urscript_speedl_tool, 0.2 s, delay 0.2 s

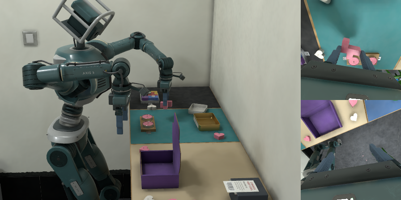R -99 628 1408, 0 100 0, -9 0 -100, 110. L 84 820 2134, 1 100 0, -17 1 -99, 58. Base. Camera 929, 0 36 93, 100 0 0

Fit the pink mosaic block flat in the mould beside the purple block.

speedl(in_tool([0.000, 0.000, 0.000, 0.00, 0.00, 0.00]), a=5) # right
rq_move(0) # right
speedl(in_tool([-0.034, -0.282, 0.001, 0.03, 0.01, -1.53]), a=5) # left
rq_move(143) # left
set_base([0.000, 0.000, 0.00])
